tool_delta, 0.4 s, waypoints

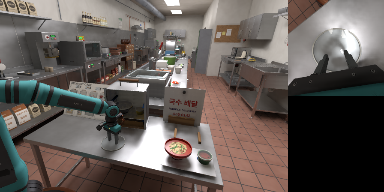R -193 612 777, 0 100 0, -83 0 56, 50. Base. Camera 634, 0 36 93, 100 -1 0

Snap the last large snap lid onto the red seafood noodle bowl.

R499399503500500500501 B500500500
